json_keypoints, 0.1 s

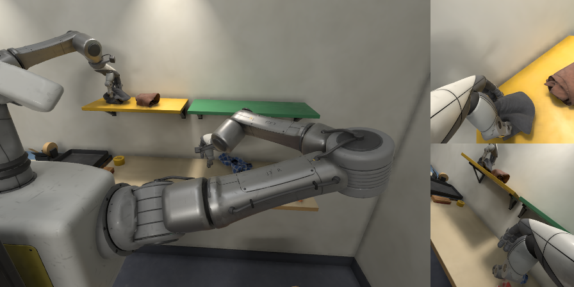R 502 -293 208, 29 11 -95, 89 35 31, 38, tips 14 24 134, 25 78 136, 6 78 135, -11 79 131. L 760 157 390, -1 0 -100, -100 1 1, 39, tips 14 -23 134, 25 -78 135, 7 -78 135, -11 -78 132. Base. Camera -238 -360 622, 91 4 -42, 5 -100 2
{"right": {"points": [467.5, -305.8, 322.5, 476.4, -303.1, 199.4, 527.6, -282.9, 217.1], "thumb": [14.1, 23.6, 134.2], "index": [25.0, 77.6, 135.7], "middle": [6.1, 77.7, 135.0], "ring": [-11.3, 78.5, 131.3]}, "left": {"points": [761.4, 157.8, 509.6, 730.5, 157.6, 390.0, 789.4, 156.9, 389.2], "thumb": [14.0, -22.7, 134.1], "index": [25.0, -77.8, 135.2], "middle": [6.7, -78.0, 134.9], "ring": [-11.3, -78.4, 131.5]}, "base": [0.0, 0.0, 0.000]}

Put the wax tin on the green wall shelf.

{"right": {"points": [467.8, -306.0, 322.3, 476.8, -303.3, 199.3, 527.9, -283.1, 217.0], "thumb": [14.5, 24.3, 134.5], "index": [25.2, 77.9, 135.4], "middle": [6.1, 78.1, 135.0]}, "left": {"points": [755.7, 158.0, 510.6, 731.7, 158.2, 389.4, 790.5, 157.6, 392.1], "thumb": [14.0, -22.7, 134.0], "index": [24.7, -78.3, 135.3], "middle": [6.7, -78.1, 134.9], "ring": [-11.2, -77.7, 131.3]}, "base": [-0.2, 0.0, 0.000]}
